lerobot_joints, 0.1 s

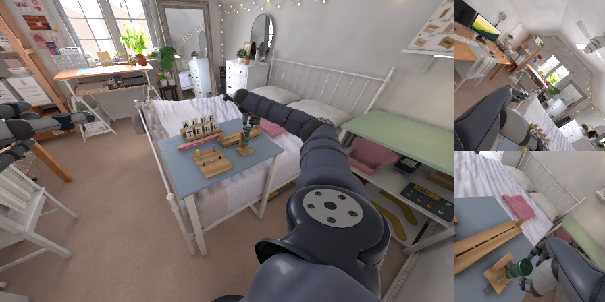R joints 71 73 -64 76 46 -93 85, 513 -649 164, 0 0 -100, 7 -100 0, 25, tips 14 19 124, 15 75 125, 7 44 69, -10 40 62, -21 39 55. L joints 83 16 -48 140 27 -106 148, 421 -32 490, 48 -87 -11, -88 -48 3, 96, tips 15 12 123, 21 -106 124, 4 -106 125, -13 -107 122, -28 -104 102. Torso joints 702. Camera 109 -62 584, 54 -56 -64, -72 -69 0
{"right_j1.pos": 70.7, "right_j2.pos": 72.8, "right_j3.pos": -64.4, "right_j4.pos": 76.1, "right_j5.pos": 45.8, "right_j6.pos": -92.9, "right_j7.pos": 84.7, "right_grip.pos": 26, "right_thumb_x.pos": 14.0, "right_thumb_y.pos": 19.2, "right_thumb_z.pos": 123.9, "right_index_x.pos": 14.9, "right_index_y.pos": 74.6, "right_index_z.pos": 125.3, "right_middle_x.pos": 6.6, "right_middle_y.pos": 44.1, "right_middle_z.pos": 68.9, "right_ring_x.pos": -9.7, "right_ring_y.pos": 40.4, "right_ring_z.pos": 62.1, "right_little_x.pos": -21.3, "right_little_y.pos": 39.4, "right_little_z.pos": 55.1, "left_j1.pos": 82.8, "left_j2.pos": 16.2, "left_j3.pos": -47.5, "left_j4.pos": 140.5, "left_j5.pos": 26.7, "left_j6.pos": -106.4, "left_j7.pos": 148.0, "left_grip.pos": 100, "left_thumb_x.pos": 15.0, "left_thumb_y.pos": 12.0, "left_thumb_z.pos": 123.1, "left_index_x.pos": 21.1, "left_index_y.pos": -105.6, "left_index_z.pos": 124.2, "left_middle_x.pos": 4.0, "left_middle_y.pos": -106.2, "left_middle_z.pos": 125.3, "left_ring_x.pos": -12.6, "left_ring_y.pos": -106.9, "left_ring_z.pos": 121.5, "left_little_x.pos": -28.2, "left_little_y.pos": -104.4, "left_little_z.pos": 102.2, "t1.pos": 702.3}

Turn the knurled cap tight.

{"right_j1.pos": 71.4, "right_j2.pos": 72.6, "right_j3.pos": -64.0, "right_j4.pos": 76.0, "right_j5.pos": 45.6, "right_j6.pos": -93.8, "right_j7.pos": 84.1, "right_grip.pos": 35, "right_thumb_x.pos": 15.0, "right_thumb_y.pos": 10.2, "right_thumb_z.pos": 123.9, "right_index_x.pos": 14.9, "right_index_y.pos": 82.6, "right_index_z.pos": 125.3, "right_middle_x.pos": 6.6, "right_middle_y.pos": 43.1, "right_middle_z.pos": 73.9, "right_ring_x.pos": -9.7, "right_ring_y.pos": 39.6, "right_ring_z.pos": 63.6, "right_little_x.pos": -21.5, "right_little_y.pos": 39.5, "right_little_z.pos": 59.0, "left_j1.pos": 82.8, "left_j2.pos": 16.2, "left_j3.pos": -47.5, "left_j4.pos": 140.5, "left_j5.pos": 26.7, "left_j6.pos": -106.5, "left_j7.pos": 148.0, "left_grip.pos": 100, "left_thumb_x.pos": 15.0, "left_thumb_y.pos": 11.9, "left_thumb_z.pos": 123.1, "left_index_x.pos": 21.1, "left_index_y.pos": -105.6, "left_index_z.pos": 124.3, "left_middle_x.pos": 4.0, "left_middle_y.pos": -106.2, "left_middle_z.pos": 125.3, "left_ring_x.pos": -12.6, "left_ring_y.pos": -106.9, "left_ring_z.pos": 121.5, "left_little_x.pos": -28.2, "left_little_y.pos": -104.3, "left_little_z.pos": 102.2, "t1.pos": 702.4}
